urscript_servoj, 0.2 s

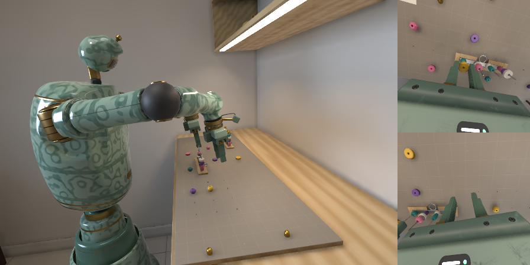R joints 110 25 -104 94 -115 89 28, 543 -89 92, 14 4 -99, 25 -97 0, 36. L joints 83 26 -70 112 120 -134 -49, 466 87 97, 16 1 -99, 4 -100 0, 23. Torso joints 274. Base. Camera 443 -843 391, 3 97 -25, 100 -5 -8
servoj([1.9139, 0.4340, -1.8098, 1.6356, -2.0096, 1.5563, 0.4911]) # right
rq_move(173) # right
servoj([1.4466, 0.4589, -1.2263, 1.9632, 2.0929, -2.3387, -0.8467]) # left
rq_move(202) # left
set_torso([0.274])
set_base([0.000, 0.000, 0.0000])

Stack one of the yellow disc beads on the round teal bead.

servoj([1.9141, 0.4345, -1.8096, 1.6368, -2.0103, 1.5558, 0.4928]) # right
servoj([1.4387, 0.4577, -1.2294, 1.9684, 2.0853, -2.3328, -0.8419]) # left
rq_move(216) # left
